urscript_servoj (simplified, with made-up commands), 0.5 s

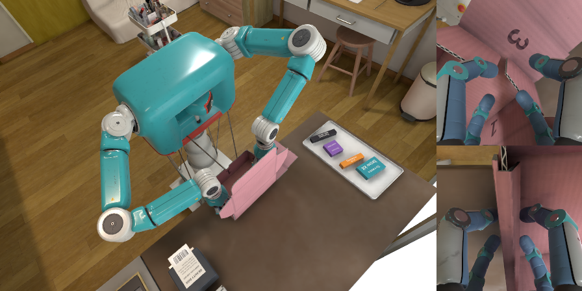R joints 65 51 -68 119 76 -82 37, 381 -152 791, 0 11 -99, 74 67 8, 35, tips 0 -24 123, 24 0 123, 0 25 123, -24 0 123. L joints 110 36 -108 109 102 -56 -8, 394 77 830, 1 0 -100, 7 100 0, 57, tips 0 37 123, 25 0 120, 0 -34 123, -20 0 118. Torso joints 362. Base. Camera 741 -309 1739, -49 28 -82, 66 74 -14
right: servoj([1.1370, 0.8853, -1.1867, 2.0759, 1.3254, -1.4393, 0.6501])
right: rq_move(184)
right: set_thumb([0.000, -0.024, 0.123])
right: set_index([0.024, 0.000, 0.123])
right: set_middle([0.000, 0.025, 0.123])
right: set_ring([-0.024, 0.000, 0.123])
left: servoj([1.9178, 0.6292, -1.8910, 1.8979, 1.7823, -0.9734, -0.1381])
left: rq_move(139)
left: set_thumb([0.000, 0.037, 0.123])
left: set_index([0.025, 0.000, 0.120])
left: set_middle([0.000, -0.034, 0.123])
left: set_ring([-0.020, 0.000, 0.118])
set_torso([0.362])
set_base([0.000, 0.000, 0.0000])

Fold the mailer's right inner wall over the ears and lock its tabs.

right: servoj([1.1365, 0.8838, -1.1872, 2.0700, 1.3272, -1.4386, 0.6457])
right: rq_move(185)
right: set_index([0.024, 0.000, 0.124])
right: set_middle([0.000, 0.024, 0.122])
right: set_ring([-0.024, 0.000, 0.124])
left: servoj([1.9051, 0.6214, -1.8961, 1.8865, 1.7826, -0.9720, -0.1449])
left: rq_move(127)
left: set_thumb([0.000, 0.039, 0.123])
left: set_index([0.051, 0.000, 0.124])
left: set_middle([0.000, -0.038, 0.123])
left: set_ring([-0.063, 0.000, 0.123])
set_base([0.000, 0.000, -0.0005])
